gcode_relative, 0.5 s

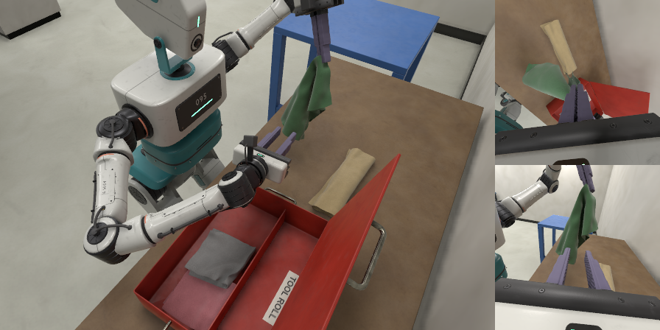R 434 2 275, -9 97 -22, 100 9 0, 33. L 431 193 406, 45 -32 -83, 81 -23 53, 3. Base. Camera 711 -583 904, -36 54 -76, 82 57 1

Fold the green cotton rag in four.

T1 G91 G1 X-0.7 Y2.7 Z4.2 A0.8 B0.5 C2.1 S32.5
T2 G91 G1 X1.7 Y2.1 Z-1.9 A3.5 B-2.9 C-17.8 S0.0
